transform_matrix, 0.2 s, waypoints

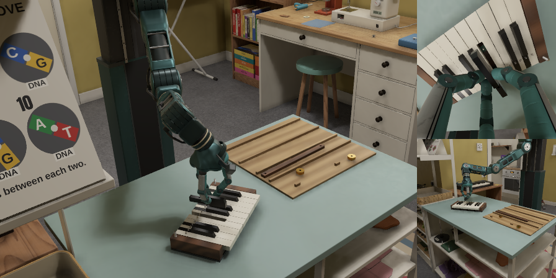R 622 -183 103, 1 -3 -100, -51 -86 2, 9, tips 0 -12 151, 16 9 153, -8 5 152. Base. Camera 1498 -778 836, -73 50 -47, 59 80 -6
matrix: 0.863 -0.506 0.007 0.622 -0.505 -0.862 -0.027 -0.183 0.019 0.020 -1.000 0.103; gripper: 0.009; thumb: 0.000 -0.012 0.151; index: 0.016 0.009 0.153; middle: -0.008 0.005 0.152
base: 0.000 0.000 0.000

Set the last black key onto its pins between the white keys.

matrix: 0.868 -0.496 0.013 0.626 -0.495 -0.868 -0.033 -0.186 0.028 0.022 -0.999 0.079; gripper: 0.000; thumb: 0.000 -0.011 0.151; index: 0.010 0.006 0.150; middle: -0.004 0.003 0.149
